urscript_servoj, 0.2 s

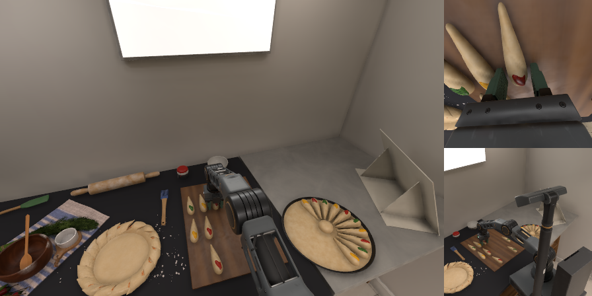R joints -12 68 50 0 63 8, 661 133 25, -1 0 -100, 8 -100 0, 44. Torso joints 590. Base. Camera 29 159 739, 84 -8 -54, -9 -100 0
servoj([-0.2167, 1.1859, 0.8745, 0.0056, 1.0921, 0.1325])
rq_move(135)
set_torso([0.590])
set_base([0.000, 0.000, 0.0000])

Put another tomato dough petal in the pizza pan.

servoj([-0.2169, 1.1873, 0.8727, 0.0055, 1.0928, 0.1328])
rq_move(184)
